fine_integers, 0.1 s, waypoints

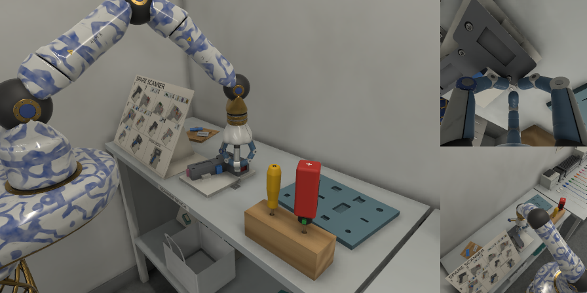R 551 -121 847, 0 1 -100, 25 -97 -1, 18, tips 0 -17 132, 14 8 132, -15 8 132. Base. Camera -13 -743 1303, 57 71 -42, 77 -64 -5
55088,-12136,84683,-31029,-3923,-71,1754,0,-1689,13218,1436,796,13226,-1477,840,13216,0,0,0

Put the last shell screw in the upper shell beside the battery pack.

55203,-12125,85018,-31062,-4132,-43,1752,0,-1709,13247,1418,808,13191,-1569,825,13202,50,26,0
